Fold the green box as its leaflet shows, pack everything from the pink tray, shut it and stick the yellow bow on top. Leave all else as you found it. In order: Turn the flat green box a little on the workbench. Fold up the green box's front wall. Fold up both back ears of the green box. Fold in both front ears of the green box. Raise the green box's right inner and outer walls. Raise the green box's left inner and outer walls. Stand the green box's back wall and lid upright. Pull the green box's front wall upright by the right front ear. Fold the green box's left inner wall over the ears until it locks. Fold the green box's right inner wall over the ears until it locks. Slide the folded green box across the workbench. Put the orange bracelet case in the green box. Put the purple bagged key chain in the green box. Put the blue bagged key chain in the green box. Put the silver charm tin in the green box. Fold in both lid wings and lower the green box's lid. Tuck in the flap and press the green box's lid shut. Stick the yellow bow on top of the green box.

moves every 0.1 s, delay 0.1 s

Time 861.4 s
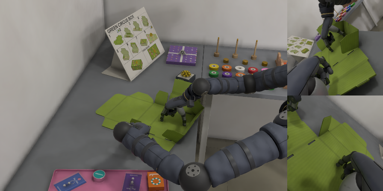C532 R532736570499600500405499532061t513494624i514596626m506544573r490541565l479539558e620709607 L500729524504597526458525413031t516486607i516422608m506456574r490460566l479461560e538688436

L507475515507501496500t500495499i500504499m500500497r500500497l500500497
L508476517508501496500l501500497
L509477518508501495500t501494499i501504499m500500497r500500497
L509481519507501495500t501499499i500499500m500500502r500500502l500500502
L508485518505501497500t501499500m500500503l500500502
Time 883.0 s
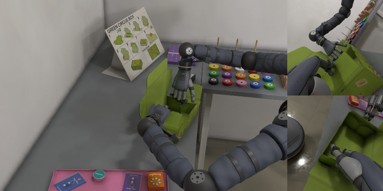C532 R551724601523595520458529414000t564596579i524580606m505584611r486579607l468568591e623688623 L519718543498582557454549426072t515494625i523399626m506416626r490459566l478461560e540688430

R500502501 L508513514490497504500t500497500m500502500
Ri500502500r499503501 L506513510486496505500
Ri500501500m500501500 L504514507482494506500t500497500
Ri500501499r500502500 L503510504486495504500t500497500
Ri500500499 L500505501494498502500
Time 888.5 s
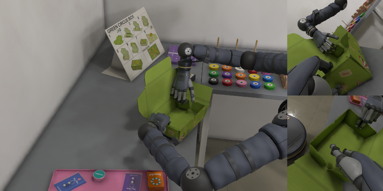C532 R551724601525594522459531414000t564596579i523581605m505584611r487579605l469568591e622687622 L520731544499592540460536416015t516465622i524437625m506433625r490458562l479460555e537683434

L502502504473494514500t499505501i500498500m500502500r500500502l500500502
L502503504473493513500t499505502i501498501m500498501r500500503l500500502
L501504502482495509500t499502501i500500501m500500501
L499504500492498504500t502481493i499510497m500509497r500500501l500500499
Lt504465483i497519493m499518492r500500497l501500497
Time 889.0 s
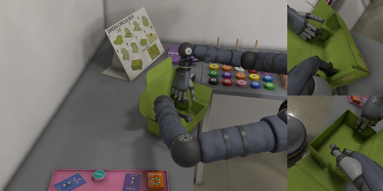C532 R551724601525594522459531414000t564596579i523581605m505584611r487579605l469568591e622687622 L520731545477597502465494407016t515467624i524437626m506434625r490460564l479461559e531669445

Lt505464479i497521491m499520490
L500504499r500500497l501499497
Lt505466479i496519491m499518491r500500497
L501503498504501496500l500500498
L500502497510502493500t505466480r500499497l500500498
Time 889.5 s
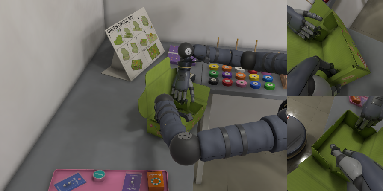C532 R551724601525594522459531414000t564596579i523581605m505584611r487579605l469568591e622687622 L520731545476597500465492407004t516459622i525442624m508438624r490459561l479460555e531669446

L499502496514503492500
L498501495516504492500i497520491r500499497l500499498
L498500496512503494500
hold
Li497521490m497519490r499499498l500499499
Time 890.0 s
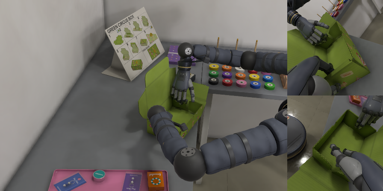C532 R551724601525594522459531414000t564596579i523581605m505584611r487579605l469568591e622687622 L520731544487597522460515409003t516457621i523441625m508438624r490458558l479459552e534676437

hold
hold
hold
L501500500
L502499499
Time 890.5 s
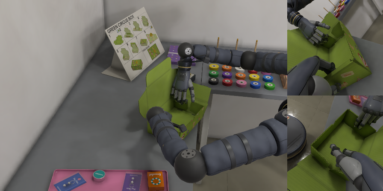C532 R551724601525594522459531414000t564596579i523581605m505584611r487579605l469568591e622687622 L519731544488597523461517410003t517458621i529442625m509438625r490457556l478458552e534677437

L502499498
hold
Lt505468480l500500499
hold
Lt506468481m496519490
L500501500498500500500t504475487i491516493m496515493
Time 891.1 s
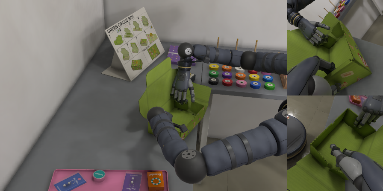C532 R551724601525594522459531414000t564596579i523581605m505584611r487579605l469568591e622687622 L520731543488597523461517410003t517457621i529442625m509438625r490457556l478458551e534677436

L500502500496499502500t504482492i492513494m497512494
L500504500496499502500t504487495i494511496m499509496
L500507500t505491497i498509497m500508496
L500509500t505493498i498507498m500506497
L500512499t504494498e500501501
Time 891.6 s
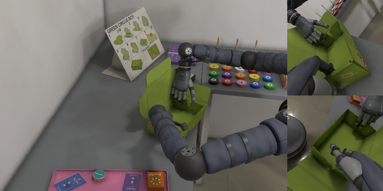C532 R551724601525594522458531414000t564596579i523581605m505584611r487579605l469568591e622687622 L520731543486597519461513409005t516459622i524441625m506437625r490457555l478458550e534676437

L500514499t504495499i498506498m500505498
L500515499t504495499
Lt500496498i499504498m499504498
Lt500495498
Li500503499
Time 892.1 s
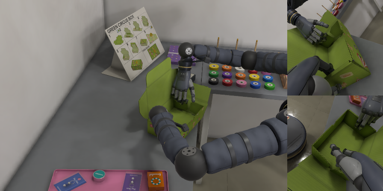C532 R552724601525594522458531414000t564596579i523581605m505584611r487579605l469568591e622687622 L520731544485597521461513409006t516460622i523441625m506437625r490457555l478458550e534675437

Lt500496499m500503499
hold
hold
R501479504499500505500 L500513498497500499500i499504499
R503459508498500511500 L500512499496499499500
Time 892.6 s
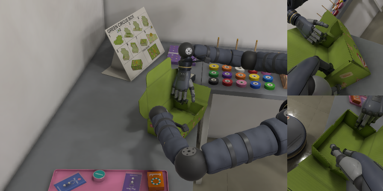C532 R552724601525594522458531414000t564596579i523581605m505584611r487579605l469568591e622687622 L520731544485597521461513409006t516460622i524441625m506437625r490457555l478458550e534675437

R508456516496500519500 L500511499495499499500
R513468524494500523500 L500510499495500500500
R518483539490500523500
R522496551488499521500 L500510499497500499500
R524504558487499520500e555509512
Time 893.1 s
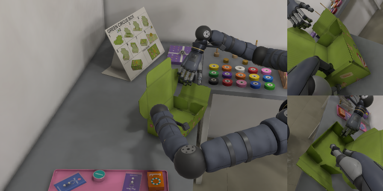C532 R556706611492599513452508413000t564596579i523581605m505584611r487579605l469568591e640686632 L520731544483597518462510408006t516460622i523440625m506437625r490457555l478458550e533674438

R522506556488499518500
R513504537492499511500
hold
Lm500504499
R498501499
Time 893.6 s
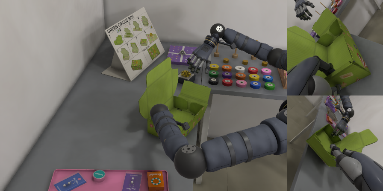C532 R564707632467594496455481413000t564596579i523581605m505584611r487579605l469568591e658690635 L520731544483597518462510408006t515460623i523441625m506437625r490457555l478458550e533674438

hold
Lm499504498
R500501500
hold
hold
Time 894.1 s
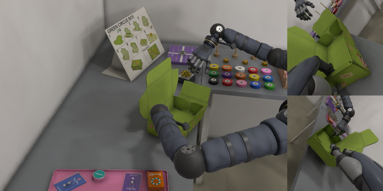C532 R564707632468595496455481413000t564596579i523581605m505584611r487579605l469568591e658690635 L520731544483597518462510408006t515460623i523441625m506437625r490457555l478458550e533674438

hold
Rt502498502i500501503
Rt512480514i500506512m500503503r500495499
Rt507448533i500515519m501509509r500483494l501491497
Rt480420542i501525514m501517512r502467476l505479488
Rt443413531i500517507m502517510r503468465l508473476
Rt449438514m501509505r503479469l507480474
